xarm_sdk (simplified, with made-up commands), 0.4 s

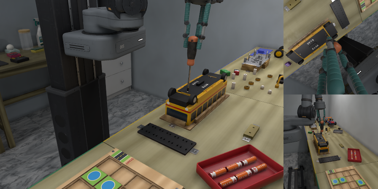R 376 95 278, 0 -22 -98, -2 -98 22, 37. Base. Camera 609 -688 461, -44 79 -42, 87 49 0
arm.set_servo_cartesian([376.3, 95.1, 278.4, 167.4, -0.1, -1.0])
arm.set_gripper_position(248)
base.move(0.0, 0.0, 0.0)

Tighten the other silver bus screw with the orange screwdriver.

arm.set_servo_cartesian([386.0, 89.5, 275.3, 168.1, -1.1, -55.4])
arm.set_gripper_position(0)
base.move(0.0, 0.1, 0.0)
